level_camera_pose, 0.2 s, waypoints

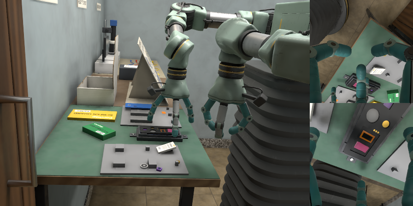R 79 323 843, 0 100 0, -5 0 100, 142, tips 0 -82 147, 71 41 147, -71 41 147. L 189 270 648, 0 100 0, -40 0 -92, 36, tips 0 26 133, 22 -13 133, -22 -13 133. Base. Camera 1235, 2 29 96, 100 -7 0
R520581461500600500495500600142t500500500i500500500m500500500 L547567412500600500460500408036t500500500i500500500m500500500 B500500500

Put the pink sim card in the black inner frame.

R522580459502600499495501600138t500506500i496498500m504497500 Lt500501500i500501500m499500500
